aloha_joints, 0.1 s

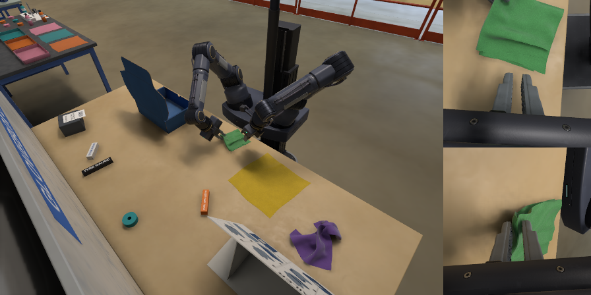R joints -26 51 -8 79 10 84 119, 406 5 831, -55 18 -82, -82 8 57, 12. L joints 45 22 58 113 -16 57 -76, 381 144 874, -4 -42 -91, -99 10 0, 11. Torso joints 390. Base. Camera 1095 649 1675, -52 -49 -70, -64 77 -6
[0.790, 0.388, 1.009, 1.980, -0.281, 0.990, -1.320, 0.10, -0.457, 0.894, -0.139, 1.384, 0.181, 1.467, 2.077, 0.11, 0.390, 0.000, 0.000, 0.000]

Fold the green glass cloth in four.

[0.789, 0.388, 1.009, 1.980, -0.282, 0.990, -1.319, 0.10, -0.479, 0.878, -0.151, 1.408, 0.156, 1.421, 2.079, 0.15, 0.390, 0.000, 0.000, 0.000]
